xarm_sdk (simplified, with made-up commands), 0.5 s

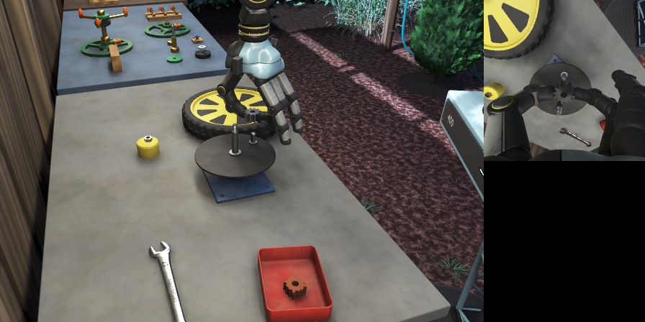R 578 -69 129, 1 0 -100, -89 45 0, 28, tips 0 -28 157, 30 95 176, 0 24 159, -30 98 175. Camera 497 767 563, 10 -83 -54, -99 -12 0
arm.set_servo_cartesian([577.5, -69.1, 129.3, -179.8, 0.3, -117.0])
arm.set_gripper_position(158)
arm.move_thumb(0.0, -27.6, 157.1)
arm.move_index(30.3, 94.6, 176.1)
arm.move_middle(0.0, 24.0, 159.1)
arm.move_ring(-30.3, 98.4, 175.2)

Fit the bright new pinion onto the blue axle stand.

arm.set_servo_cartesian([574.8, -70.6, 101.3, -180.1, 0.0, -116.3])
arm.set_gripper_position(74)
arm.move_thumb(0.0, -12.9, 150.1)
arm.move_index(30.3, 95.3, 175.9)
arm.move_middle(0.0, 0.3, 146.8)
arm.move_ring(-30.3, 97.9, 175.4)
